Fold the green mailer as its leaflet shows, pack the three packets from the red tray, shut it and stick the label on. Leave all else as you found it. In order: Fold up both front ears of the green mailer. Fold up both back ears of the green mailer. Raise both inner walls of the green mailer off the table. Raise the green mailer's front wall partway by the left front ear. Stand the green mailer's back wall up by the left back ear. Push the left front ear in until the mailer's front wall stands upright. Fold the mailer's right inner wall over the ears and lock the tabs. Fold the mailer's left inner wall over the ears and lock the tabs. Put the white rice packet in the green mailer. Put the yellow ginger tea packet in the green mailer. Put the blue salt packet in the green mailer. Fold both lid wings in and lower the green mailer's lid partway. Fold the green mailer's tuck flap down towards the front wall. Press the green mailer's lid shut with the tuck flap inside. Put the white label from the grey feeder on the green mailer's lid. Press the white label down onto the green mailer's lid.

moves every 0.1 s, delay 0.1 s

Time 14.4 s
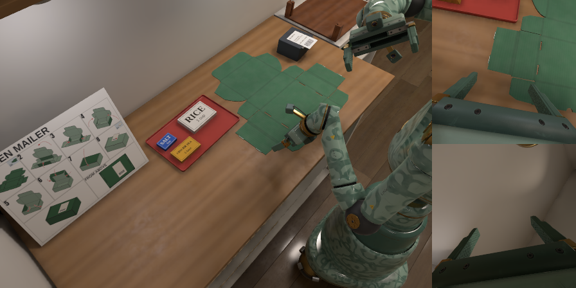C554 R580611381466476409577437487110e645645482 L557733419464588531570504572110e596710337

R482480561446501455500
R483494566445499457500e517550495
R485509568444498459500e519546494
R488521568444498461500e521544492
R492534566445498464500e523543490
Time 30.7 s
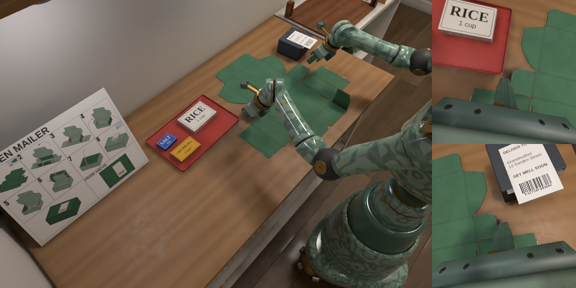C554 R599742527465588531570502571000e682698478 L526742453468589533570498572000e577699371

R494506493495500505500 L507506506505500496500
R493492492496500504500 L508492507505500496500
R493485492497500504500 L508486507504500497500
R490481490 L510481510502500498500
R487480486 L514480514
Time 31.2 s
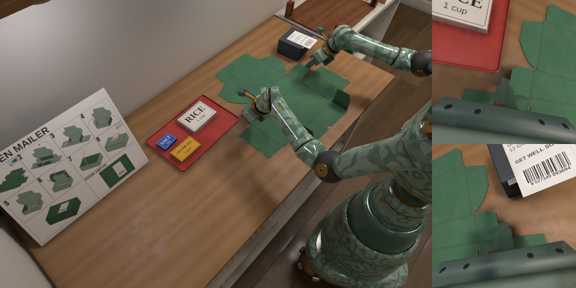C554 R597744525458587525570513571000e683699477 L528745455474588541569487571000e578700370

R482481481 L518481518
R479486479 L520486521
R478491478498500501500 L521491522501500499500
R478496477497500502500 L522496522503500498500
R480502479497500503500 L521502521503500497500
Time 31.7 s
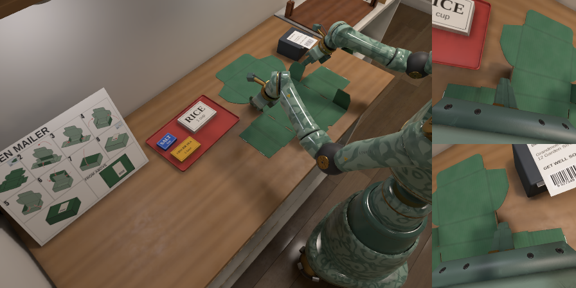C554 R588736516457587523569515570000e676698474 L537736465476587542569485571000e581699377

R483508481 L518508518502500498500
R485515484499499502500 L515515515502501498500
R488519487498499502500 L513520512
R492520491498500502500 L509520508501500499500
R496518495 L505517504502500499500
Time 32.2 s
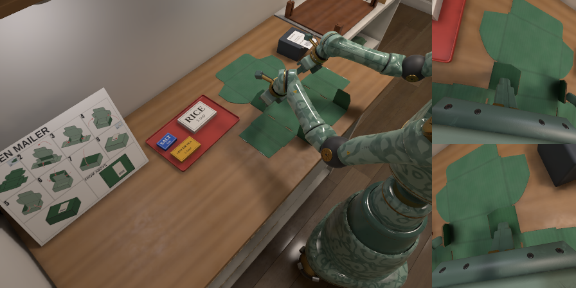C554 R578741506454586520568521570000e671698469 L547742474479587546569480570000e586699383

R499512498499500501500 L503512502
R499507499 L501508500500500499500
R500504499 L501504500
R500502499 L501502500500500500500
hold
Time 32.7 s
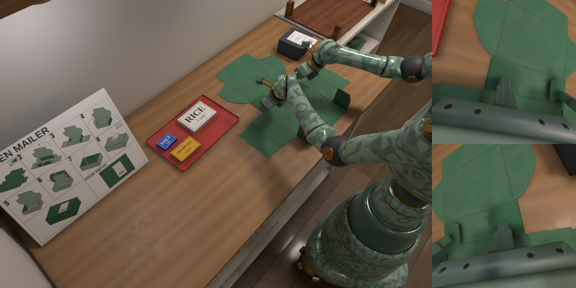C554 R577747505452586518568523570000e670698468 L548748476481586547568477570000e587699383

hold
hold
R500498499 L501498500
R500481498 L502481501
R501461496e501499503 L504461500
R509454497 L504454491e496500495
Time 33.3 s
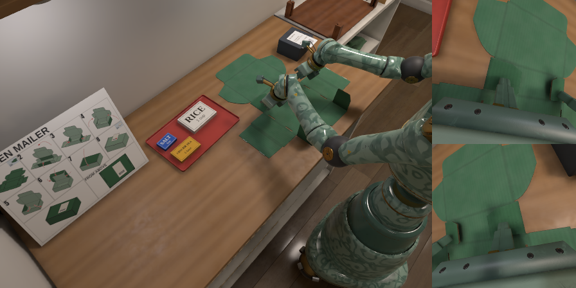C554 R577745504452586518568523570000e670698468 L548745476481586547568478570000e587699383

R519458500501500499500 L501458480
R530472507502500497500 L494472469498500502500
R540485514503500496500 L486485460496500503500
R544497519504500496500 L482497456495500504500
R545505521505500495500 L480504454495500505500
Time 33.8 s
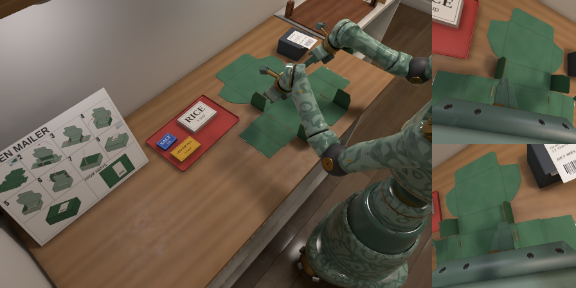C554 R589727507455587521569519570000e678701470 L546728463478587545569481570000e585702375

R546508522505500494500 L479508453495500505500
R546507522505500494500 L479508454494500505500
R546507522505500494500 L479508454494500505500
R545507522505501495500 L480507455495500505500
R544507521505501495500 L481507456495499505500
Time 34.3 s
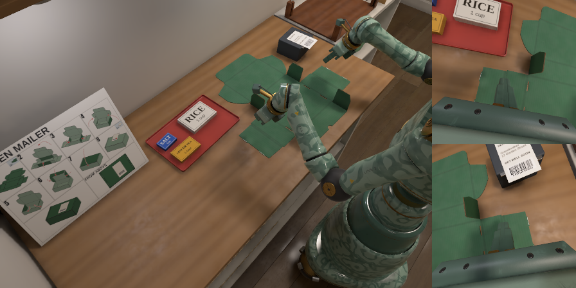C554 R614730518463588529570506572000e696705473 L535731438470588537570494571000e582705357

R541506519505500495500 L482507459495499504500
R526504512 L488504474497500502500
R510502505 L495501490498500501500
L499500498
R500500500
